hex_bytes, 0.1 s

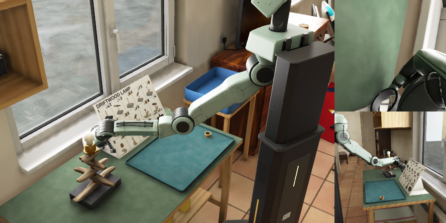R -361 1160 1541, 11 70 71, -97 24 -8, 33, tips 19 19 149, 19 89 150, 8 53 77, -14 51 68. Base. Camera 1196, 0 53 85, 100 0 0

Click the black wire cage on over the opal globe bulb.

8197FB7BF7D07EF7CFD8E800800800800800800800800800800800800800800800
